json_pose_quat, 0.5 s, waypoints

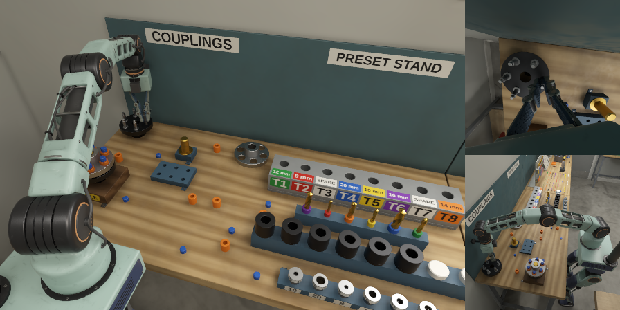R 680 208 94, 0 0 -100, 36 -93 0, 10. Base. Camera -225 -414 797, 72 21 -66, 28 -96 -1
{"arm": {"position": [0.680, 0.208, 0.094], "rotation": [0.002, -0.983, -0.186, 0.002], "gripper": 0.010}, "base": [0.000, 0.000, 0.000]}

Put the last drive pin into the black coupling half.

{"arm": {"position": [0.680, 0.208, 0.082], "rotation": [0.002, -0.983, -0.186, 0.003], "gripper": 0.000}}
